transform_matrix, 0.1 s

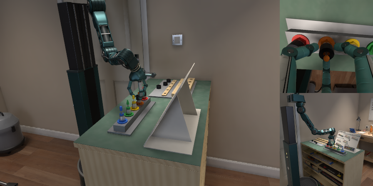R 446 -211 953, 0 -1 -100, -37 -93 1, 41, tips 0 -29 152, 25 14 152, -25 14 152. Base. Camera 905 -1141 1332, -41 85 -33, 91 42 -7
matrix: 0.931 -0.365 0.003 0.446 -0.365 -0.931 -0.008 -0.211 0.005 0.007 -1.000 0.953; gripper: 0.041; thumb: 0.000 -0.029 0.152; index: 0.025 0.014 0.152; middle: -0.025 0.014 0.152
base: 0.000 0.000 0.000

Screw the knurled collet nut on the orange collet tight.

matrix: 0.966 -0.257 -0.004 0.446 -0.257 -0.966 -0.003 -0.211 -0.003 0.004 -1.000 0.954; index: 0.024 0.014 0.152; middle: -0.024 0.014 0.152
base: 0.000 0.000 -0.001
